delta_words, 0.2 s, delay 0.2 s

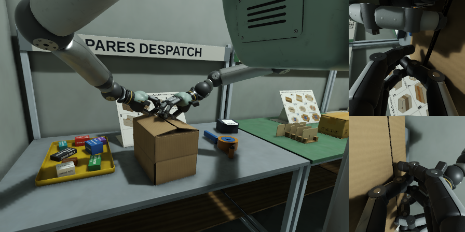R -40 192 759, -75 40 -53, -32 -92 -23, 0, tips 0 3 140, 23 -7 141, 0 11 149, -23 -7 141. L -65 191 852, 74 40 54, -33 92 -22, 0, tips 0 -3 140, 23 4 143, 0 -11 150, -23 4 143. Base. Camera 1247, 1 25 97, 100 -3 0

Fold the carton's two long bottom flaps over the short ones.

R right 27 up 73 away 17 tipnear 3 tipleft 5t500490504i500514505m500496497r500513505 L left 24 up 73 near 20 tipaway 3 tipright 4t500510504i500490503m500506496r500490503 B500500500
